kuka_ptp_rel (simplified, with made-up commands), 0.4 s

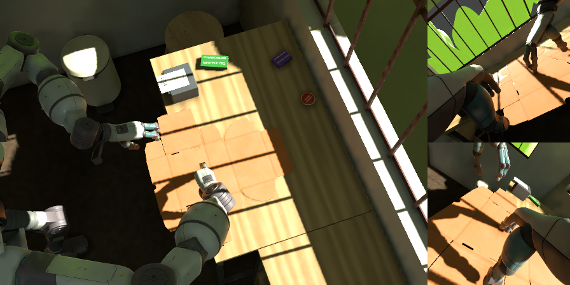R joints 126 32 -132 90 -37 31 109, 716 -72 799, 0 -2 -100, 1 100 -2, 119, tips 21 -14 152, 30 130 154, 6 130 154. L joints 53 57 -60 141 -5 -80 76, 560 163 851, 34 0 -94, -94 -2 -34, 66, tips 21 -15 153, 30 -101 155, 6 -101 154. Torso joints 442. Base. Camera 618 -657 2644, 9 38 -92, 95 -30 -3

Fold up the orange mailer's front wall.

R: PTP_REL {A1 -0.05, A2 -0.01, A3 -0.01, A4 0.00, A5 0.00, A6 -0.03, A7 -0.01}
R: GRIP(118.4)
L: PTP_REL {A1 4.06, A2 -1.63, A3 -5.14, A4 0.03, A5 -2.35, A6 -1.55, A7 0.39}
